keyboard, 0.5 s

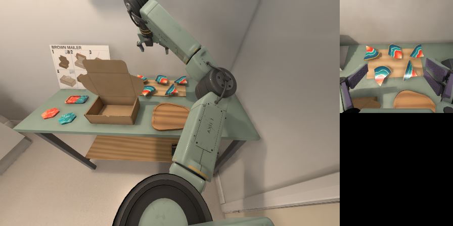R -79 212 656, 8 77 63, 100 -3 -10, 119. Base. Camera 515, 0 73 68, 100 0 0

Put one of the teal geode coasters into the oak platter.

> d20 f49 w2 k10 q27 l18 x21
